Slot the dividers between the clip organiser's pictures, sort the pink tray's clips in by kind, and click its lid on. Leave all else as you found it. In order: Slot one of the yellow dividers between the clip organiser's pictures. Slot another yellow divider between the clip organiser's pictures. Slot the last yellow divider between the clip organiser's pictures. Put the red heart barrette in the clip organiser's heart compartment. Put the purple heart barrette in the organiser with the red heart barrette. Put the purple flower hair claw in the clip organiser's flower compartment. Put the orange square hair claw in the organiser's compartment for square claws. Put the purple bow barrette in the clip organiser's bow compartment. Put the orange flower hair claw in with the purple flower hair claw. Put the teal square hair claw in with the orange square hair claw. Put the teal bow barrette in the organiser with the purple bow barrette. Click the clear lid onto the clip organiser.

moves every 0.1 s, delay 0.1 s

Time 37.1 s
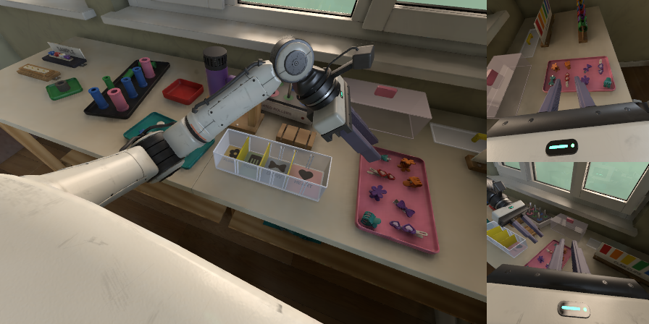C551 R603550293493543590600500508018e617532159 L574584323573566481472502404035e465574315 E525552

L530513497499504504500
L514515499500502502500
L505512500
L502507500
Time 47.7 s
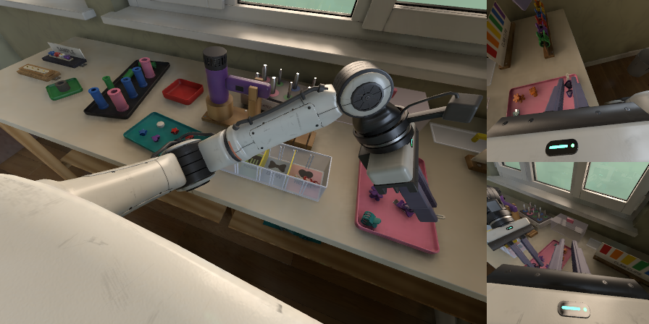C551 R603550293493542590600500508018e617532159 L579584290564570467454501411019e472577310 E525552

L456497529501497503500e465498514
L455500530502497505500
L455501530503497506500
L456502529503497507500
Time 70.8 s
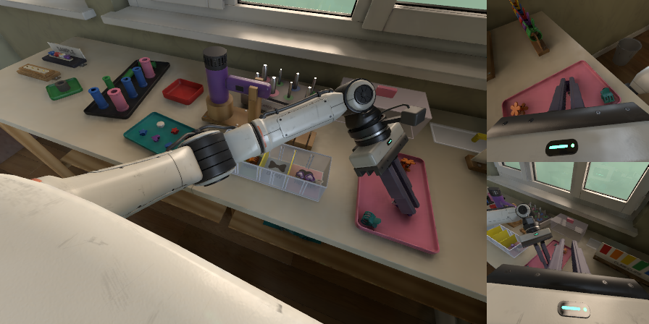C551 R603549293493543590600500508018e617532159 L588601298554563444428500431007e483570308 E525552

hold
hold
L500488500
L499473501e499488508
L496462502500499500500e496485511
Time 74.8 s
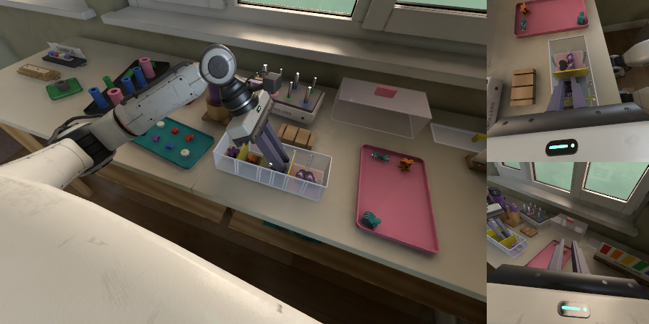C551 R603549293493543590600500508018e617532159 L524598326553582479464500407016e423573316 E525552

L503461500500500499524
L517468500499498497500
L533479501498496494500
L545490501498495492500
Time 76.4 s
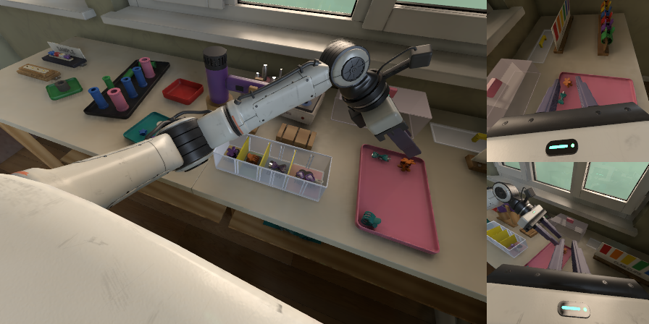C551 R603549293493543590600500508018e617532159 L594584329577564493492499400040e474568314 E525552

L513515501
L503513502
L501507501
L500504500
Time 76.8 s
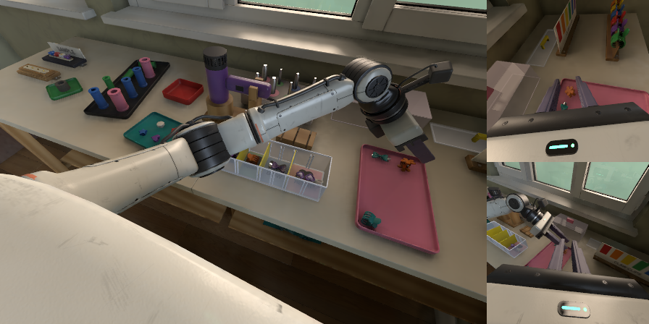C551 R603549293493543590600500508018e617532159 L602590329578563497496500400040e481568310 E525552

hold
hold
hold
L500510501
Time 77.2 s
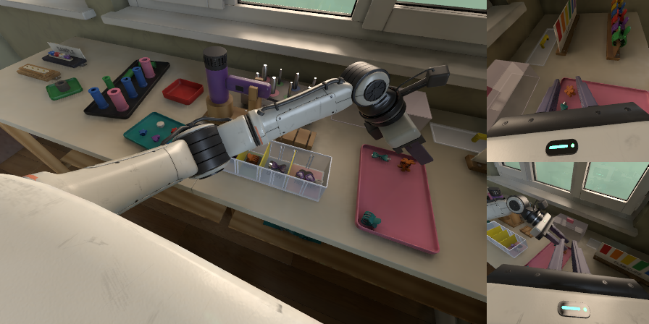C551 R603550293493543590600500508018e617532159 L602591329578563497496500400040e481568310 E525552

L500520500
L499522500
L499518500
L500511500
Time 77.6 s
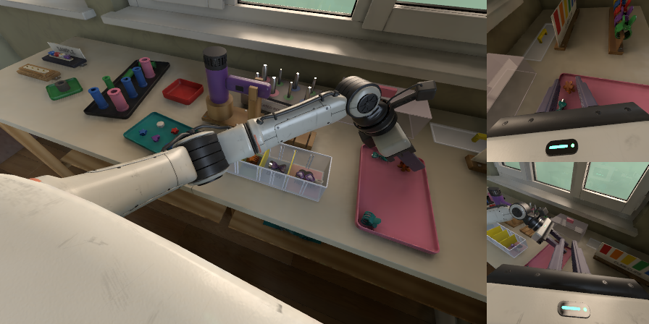C551 R603550293493543590600500508018e617532159 L602598329578563497496500400040e480571309 E525552

hold
hold
L500499500500500500483
hold
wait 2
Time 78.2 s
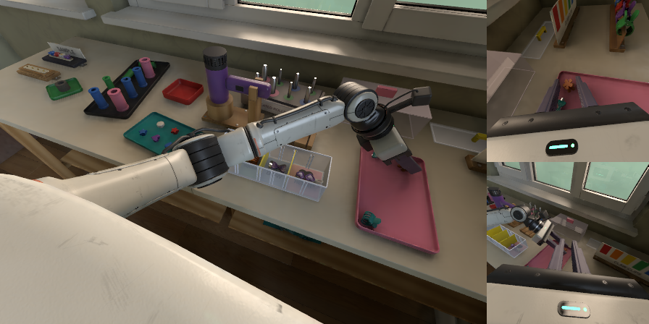C551 R603550293493543590600500508018e617532159 L602600329578563497496500400040e480573308 E525552

hold
L500500500500500500494
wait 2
L500486500
L499471500
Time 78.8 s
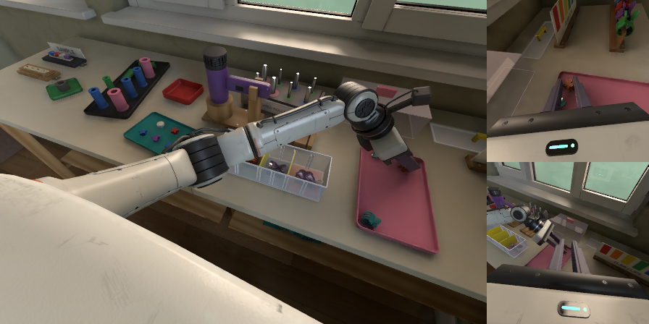C551 R603550293493543590600500508018e617532159 L602599329578563497496500400027e480572308 E525552

L494462500e497484511
L486462501500501500500
L470472501500503500500
L455485501499505500500
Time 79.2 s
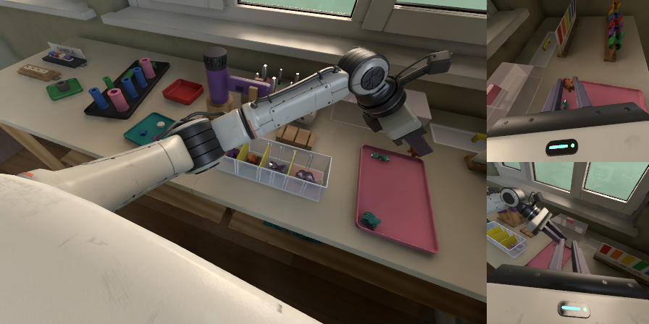C551 R603550293493542590600500508018e617532159 L598584329578563497495501400027e478567312 E525552

L447494501499505501500
L445499501500506502500
L444501501500506502500e454507509
L444501502500505502500
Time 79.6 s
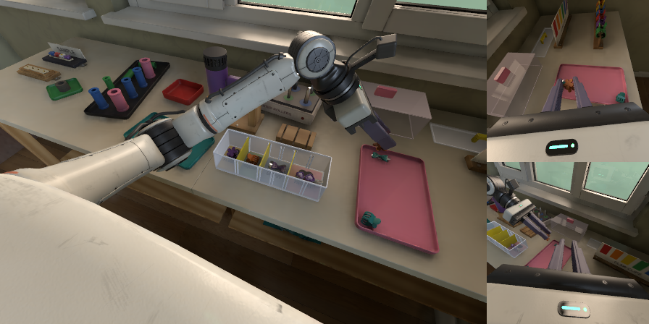C551 R603550293493542590600500508018e617532159 L572581330576564491487501401027e456572318 E525552

L444501502500505503500
L444501501500506504500
L444501501500506505500
L444502501501506505500
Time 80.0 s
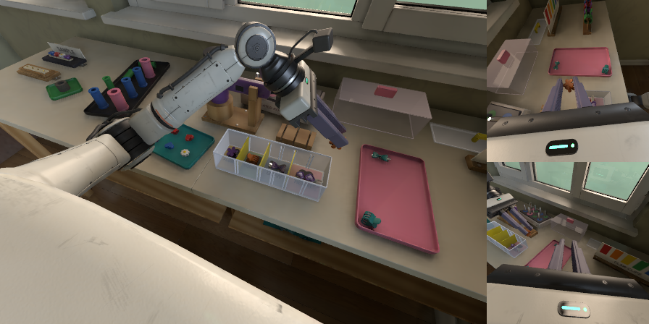C551 R603550293493542590600500508018e617532159 L550581330573567486481501402027e441573319 E525552

L443502502501506505500
L443502502501506506500
L443502502501505507500
L443502502501505507500
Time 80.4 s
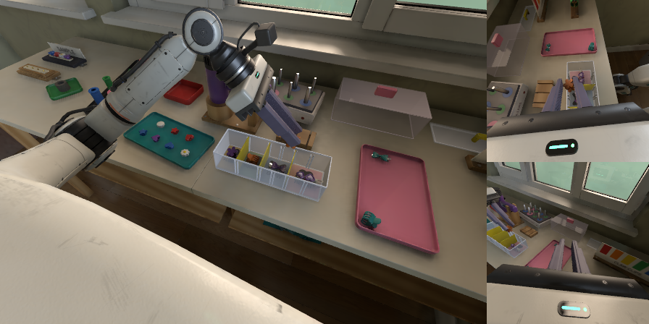C551 R603550293493542590600500508018e617532159 L525581331566573483473501404027e424571317 E525552

L443502502501506507500
L445502502501506507500
L455502502501504506500
L468502501501503505500
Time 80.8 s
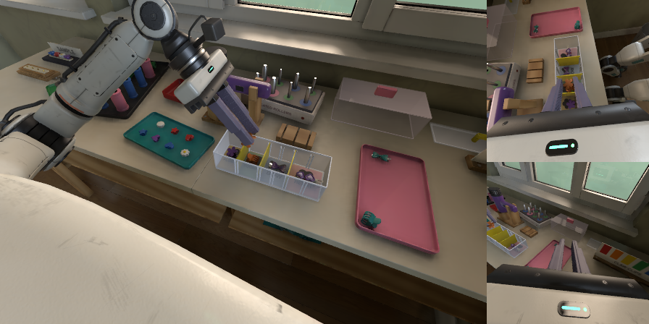C551 R603550293493542590600500508018e617532159 L501582332558579480466500406027e408566314 E525552

L480501501501502504500
L489501501
hold
L499500500
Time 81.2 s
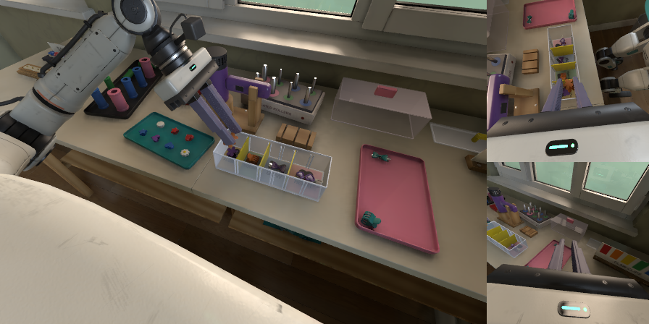C551 R603550293493543590600500508018e617532159 L494582332554582480464500407027e402563311 E525552

hold
hold
L500509501
L500519501500501500500
L500524501
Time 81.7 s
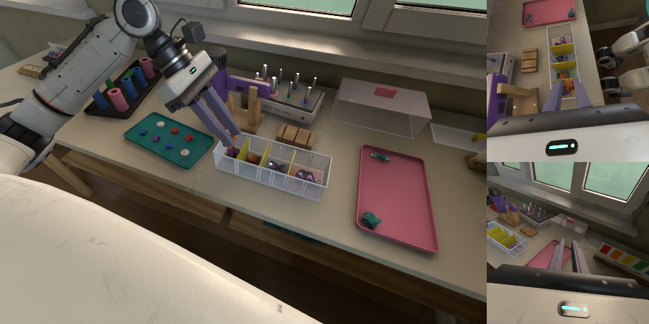C551 R603550293493543590600500508018e617532159 L494585332554582479464500407027e402564311 E525552

L500524501
L500521500
L500518500500499500510
L500511500500499500506
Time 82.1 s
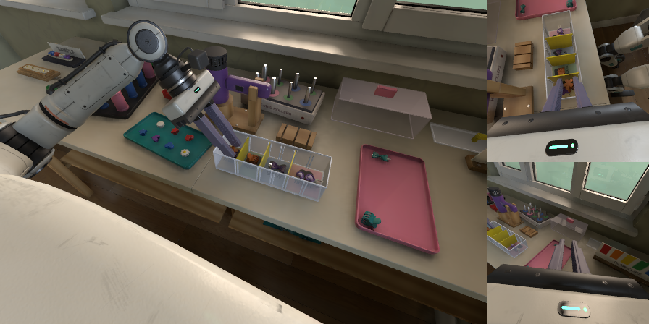C551 R603550293493543590600500508018e617532159 L494594333554582479463500407027e400567308 E525552

hold
hold
hold
hold
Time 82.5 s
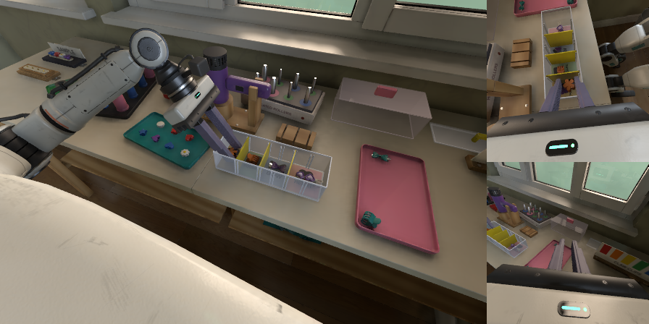C551 R603550293493543590600500508018e617532159 L494596333554582479464500407033e399568307 E525552

hold
hold
L500486500
L500472500
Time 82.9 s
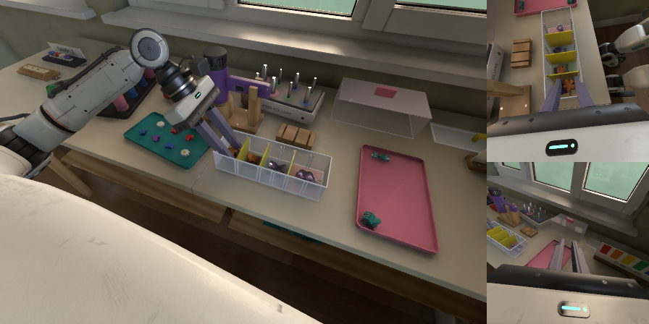C551 R603550293493543590600500508018e617532159 L494594333554582479464500407033e400567308 E525552

L503465498500501500500
L510465494499502499504
L525477486498503497500
L539492478497505495500
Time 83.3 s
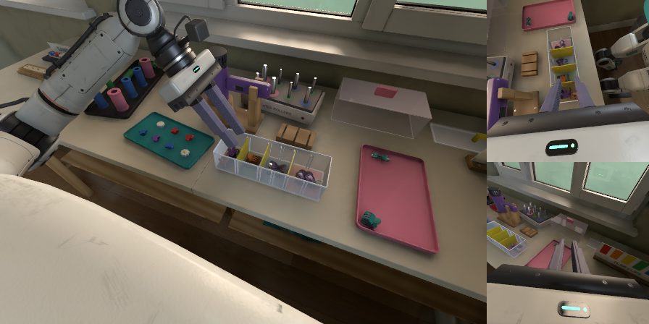C551 R603550293493543590600500508018e617532159 L497581331554581478463500407034e403564312 E525552

L545501474497506494500
L546503474498506495500
L546503473498506495500
L546503474498506495500
